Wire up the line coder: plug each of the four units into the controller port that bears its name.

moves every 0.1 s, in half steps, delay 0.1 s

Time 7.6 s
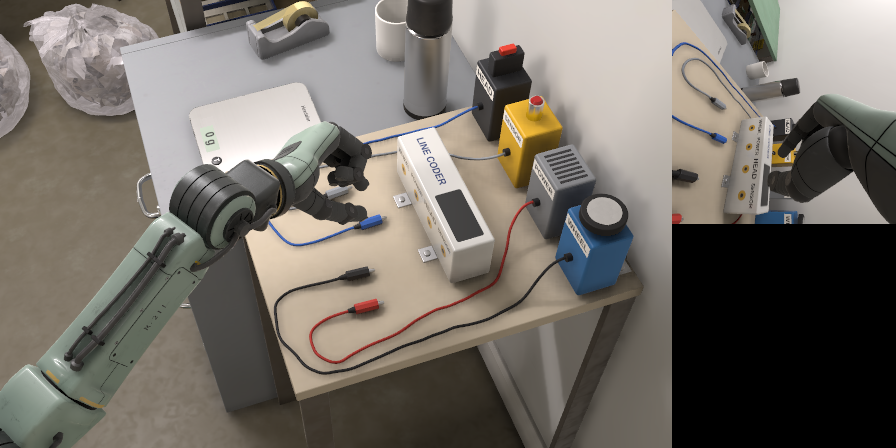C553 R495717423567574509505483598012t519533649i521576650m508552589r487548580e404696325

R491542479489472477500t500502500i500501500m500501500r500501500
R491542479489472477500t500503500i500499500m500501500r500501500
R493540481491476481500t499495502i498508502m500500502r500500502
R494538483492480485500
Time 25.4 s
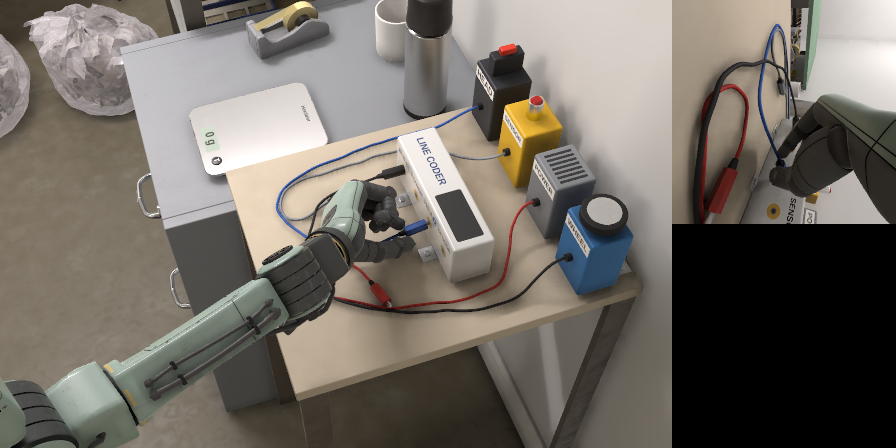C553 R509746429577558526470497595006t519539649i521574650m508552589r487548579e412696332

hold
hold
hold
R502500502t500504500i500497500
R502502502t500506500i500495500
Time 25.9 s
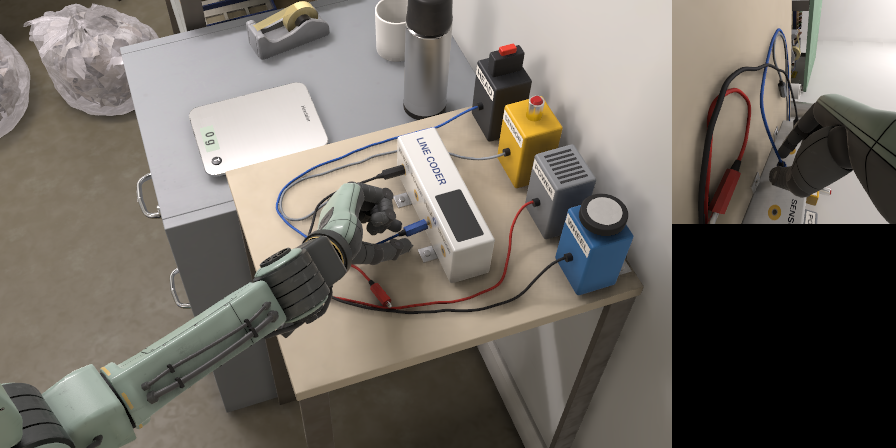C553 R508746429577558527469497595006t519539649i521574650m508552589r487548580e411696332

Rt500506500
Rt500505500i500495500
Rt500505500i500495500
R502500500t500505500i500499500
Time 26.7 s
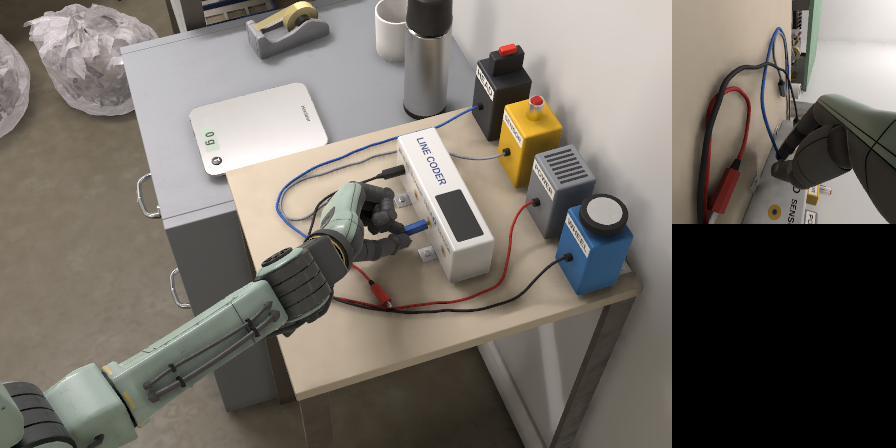C553 R509747429577558527469497595000t520547649i522568650m508552589r487548579e412696332

R505492505m500500496r500500497
R511494507t501513496m500500496r500500497
R517496508m500500496r500500497
R523496509m500500496r500501497
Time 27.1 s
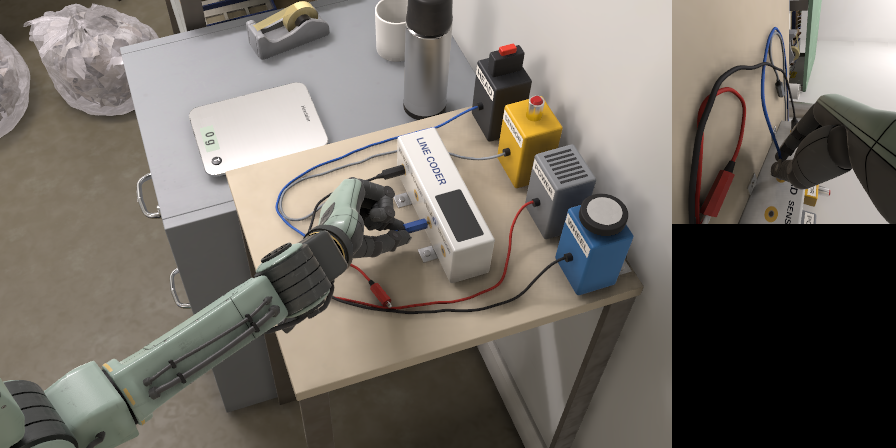C553 R509745430576559527469497595000t520547649i522567651m508552583r487548574e412696332

R529498508502500500500m500500496r500501497
R527500508
R527494508m500501497r500501497
hold
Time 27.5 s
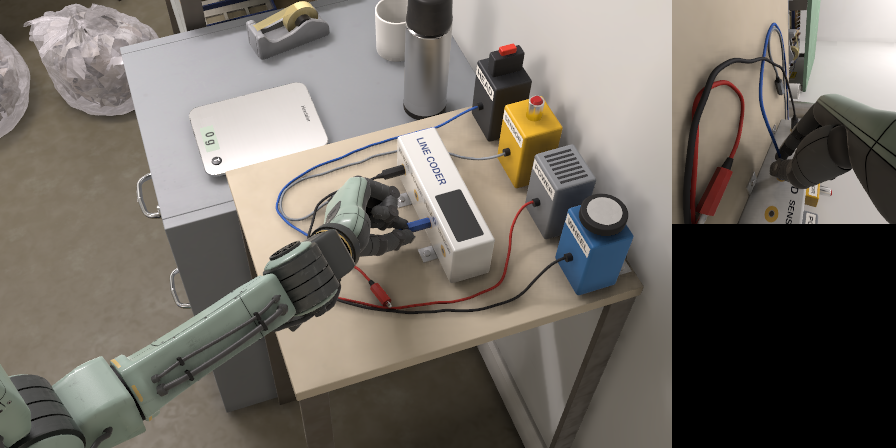C553 R510746431576559527469496595000t522546649i522566650m508552579r487549571e414696334

hold
R517496506m500501498r500502498
R506496501
R500496500
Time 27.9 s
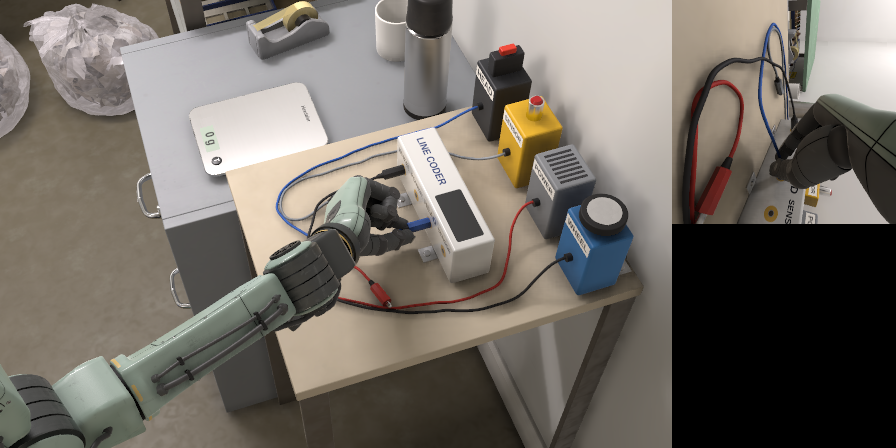C553 R510746431576559527469496595000t522546649i522567651m508554577r487551568e414696334

R496496499
R496496499
hold
hold
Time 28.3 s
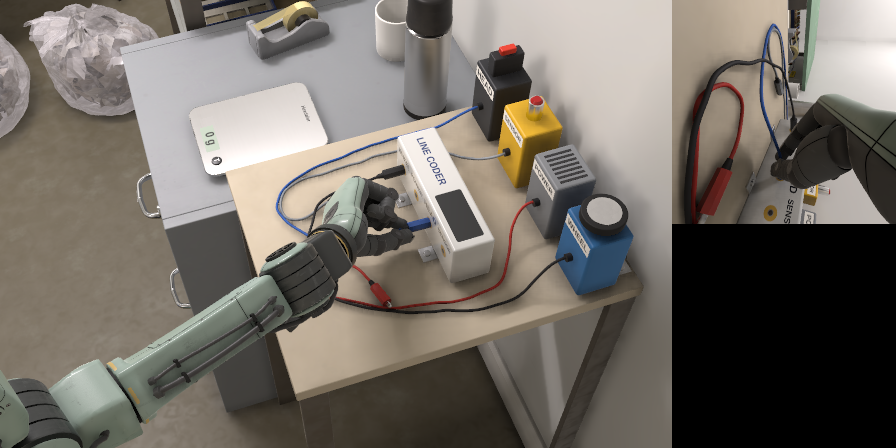C553 R509745431576559527469496595000t520547649i522567651m508554575r487552567e413696333

R498500498t500512496
Rt500507497i501493497m500500502r500499503
R496498499t500497499i500502499m500498508r500497508
R496496499t500490500i499508500m500497510r500499508
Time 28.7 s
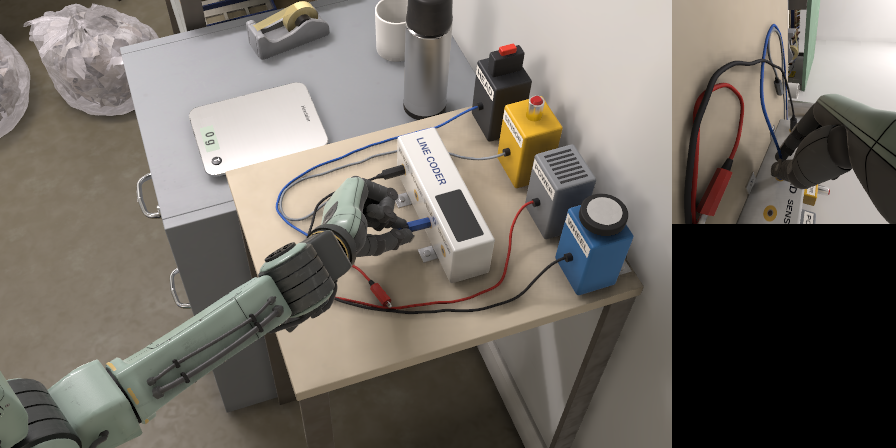C553 R509745431576558527469496595000t520546649i522567651m508554576r487552568e413696333

R494494499t500490500i499509500m500499510r500497508
R494490497t500492500i499508500r500499506
R489478491500502500500t500497500i500503500m500500503
R482470486500506500500i500501500m500500502
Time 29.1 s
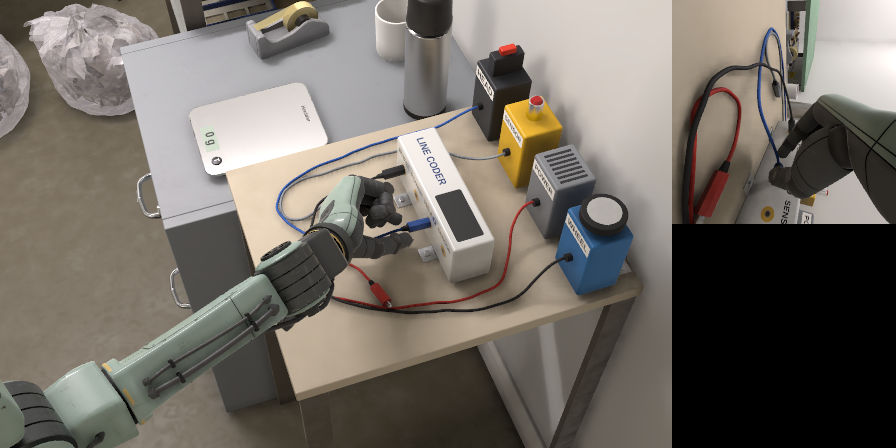C553 R508744430576558527469496595008t520537649i521575650m508552588r487548578e412696332

R484476488498514500500
R488488489498522500500
R493492493500526500500
R493496493500526500500
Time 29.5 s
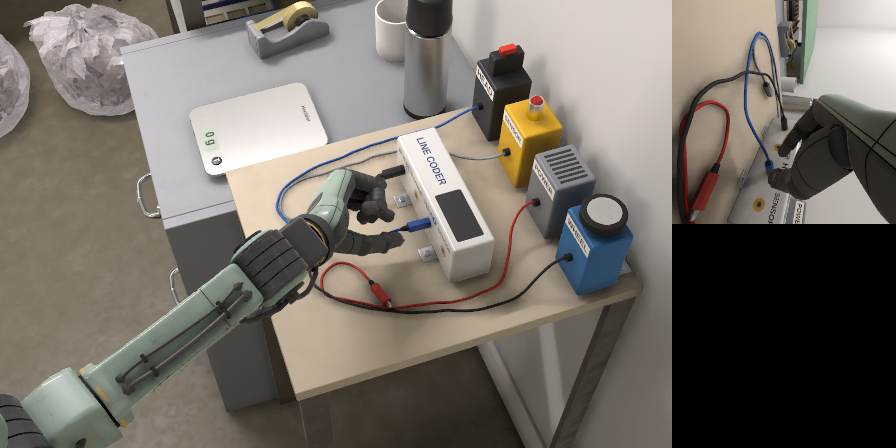C553 R505739427579559519479497598010t520536649i521576650m508552589r487549580e407696328

R495498493500524500500
R495498491502524500500
R495498491500526500500
R495500493500526500500
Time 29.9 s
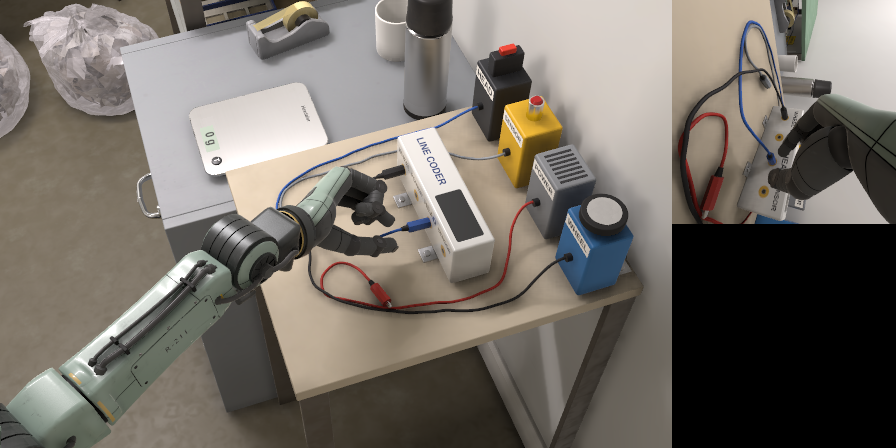C553 R504738425581559504498496600010t520536649i521576650m508552589r487549580e406696327

R497500492500528498500
R497502490500532498500
R499500490500534500500
R499500490500534500500
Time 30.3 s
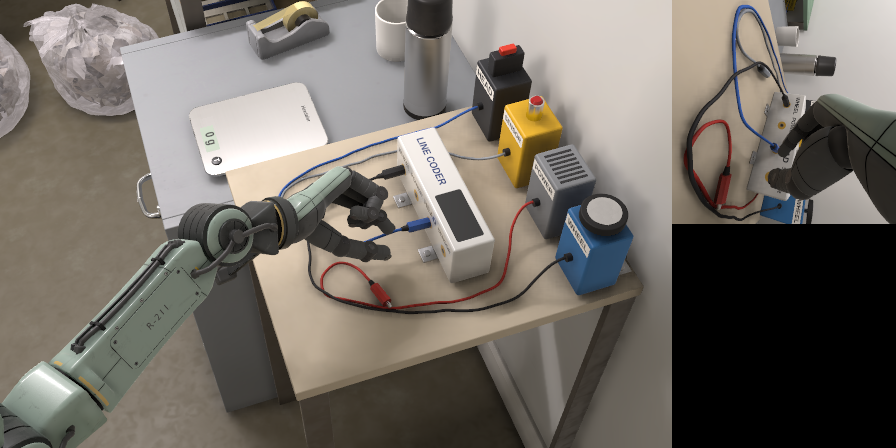C553 R503739422580559486520496598010t520536649i521576650m508552589r487549580e406696328

R497502490500534500500
R497502490500534500500
R497504490500534500500
R497504490500534500500
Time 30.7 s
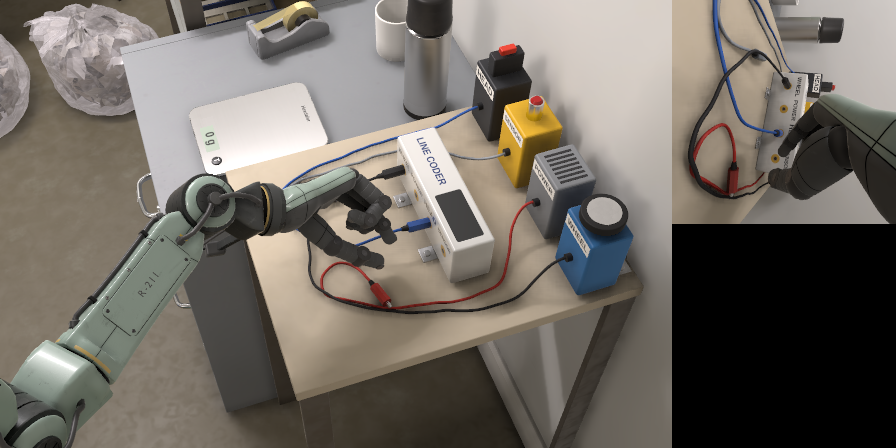C553 R502739419573559466545496589010t520536649i521576650m508552589r487549580e409696334

R497506490500534500500
R498508488498534500500
R496510486498530500500
R494512487500526500500
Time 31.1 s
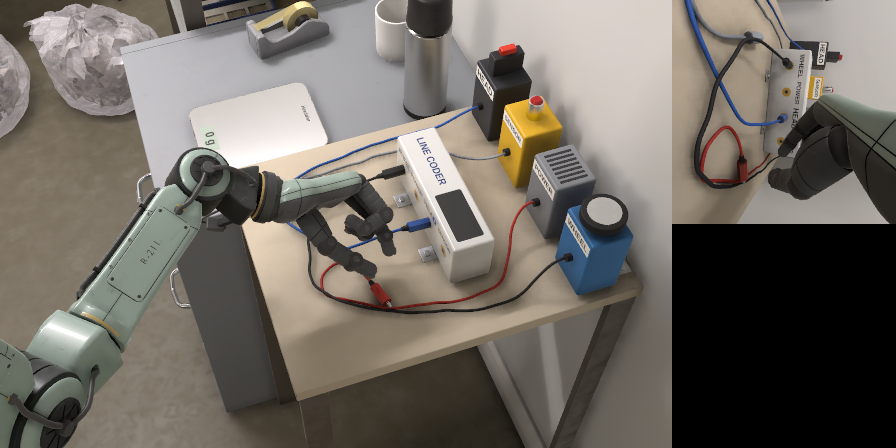C553 R501740416562559448567496575010t520536649i521576650m508552589r487549580e412695343

R495510491500518500500
hold
hold
hold
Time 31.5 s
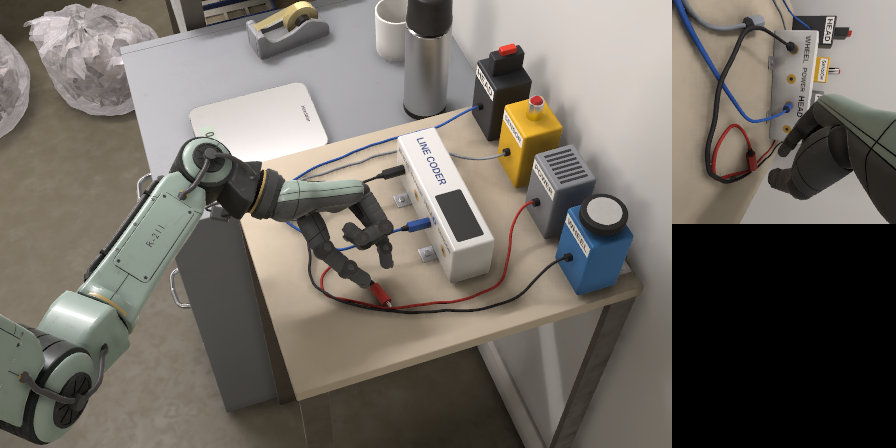C553 R500742413555558440576496565010t520536649i521576650m508552589r487549580e414694347

R504518499500502502500
R508534499500504502500
R508538499500504500500
R506536499
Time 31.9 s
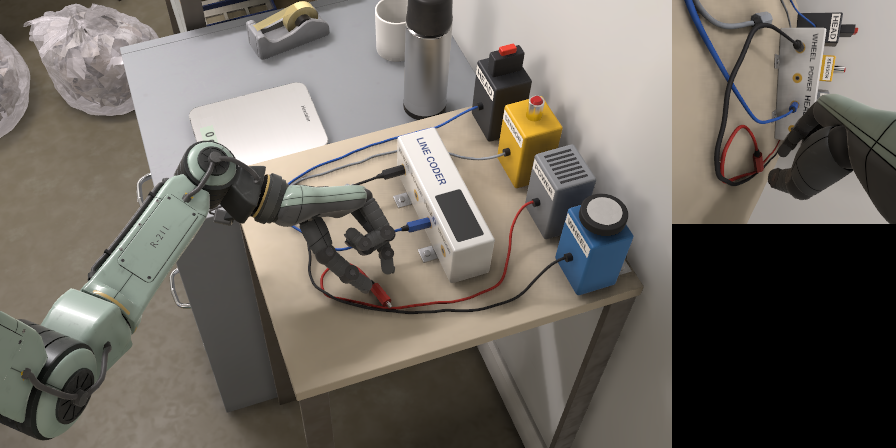C553 R500746413553559439577496564010t520536649i521576650m508552589r487549580e415693349

R508530499
R510520501
R510512501
R510508501
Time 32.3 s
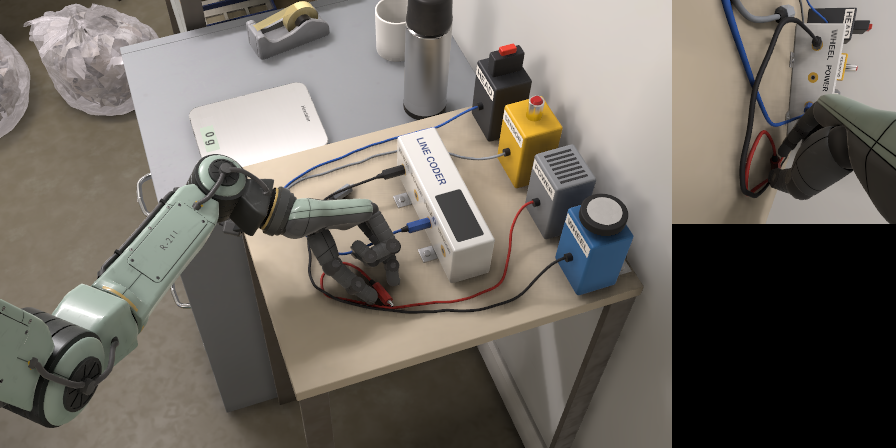C553 R502753413553559438578496563010t519535649i521576650m508552589r487549580e416693352

R508506499t502501500
Rt503502500
Rt504502500i499500500
Rt504503500
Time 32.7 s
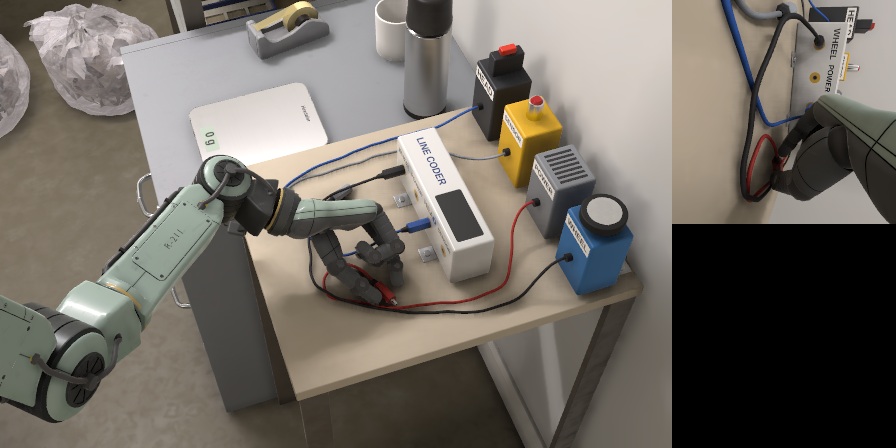C553 R503753413553559438578496563011t517534649i521576650m508552589r487549580e417692353

Rt504504500i500499500
Rt503507500i501495500
Rt503507500
Rt503508499i501495500
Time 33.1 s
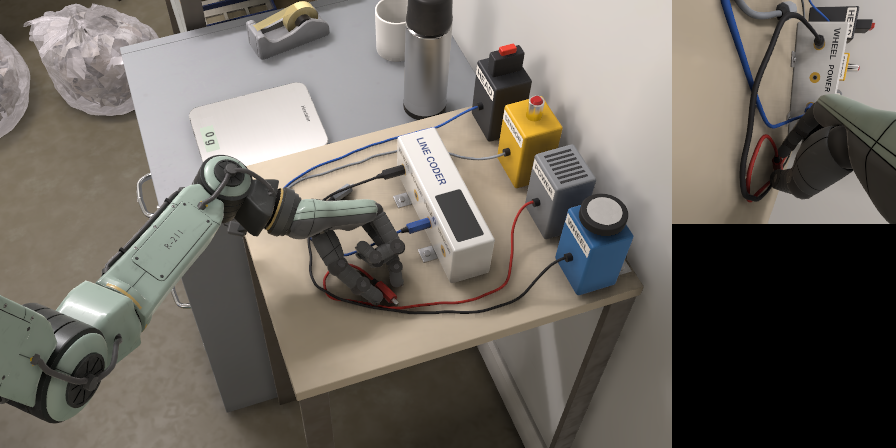C553 R504753413553559438578496563008t517537649i521574650m508552589r487549580e417692352

Rt503508500i501494500
R500506498i501494500
R500506498t502502499i500497499
Rt503512496i502488496m500500499r500500499
